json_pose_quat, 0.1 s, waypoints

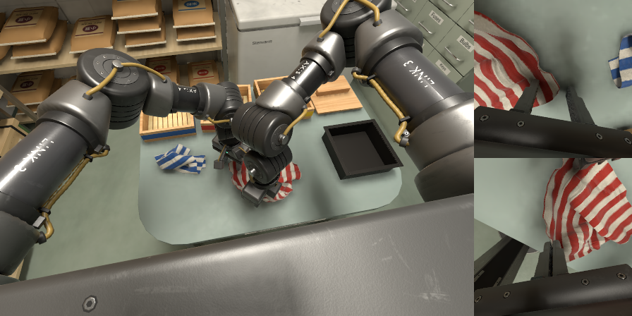R 310 -110 97, 0 0 -100, 70 -71 0, 3. L 469 -60 14, -1 -2 -100, 70 71 -2, 47. Camera 115 -12 682, 48 -9 -87, -18 -98 0
{"right": {"position": [0.310, -0.110, 0.097], "rotation": [0.000, -0.925, -0.381, 0.001], "gripper": 0.003}, "left": {"position": [0.469, -0.060, 0.014], "rotation": [0.003, -0.381, -0.924, 0.010], "gripper": 0.047}}

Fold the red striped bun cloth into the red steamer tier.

{"right": {"position": [0.311, -0.111, 0.097], "rotation": [0.001, -0.922, -0.388, 0.001], "gripper": 0.000}, "left": {"position": [0.469, -0.060, 0.012]}}
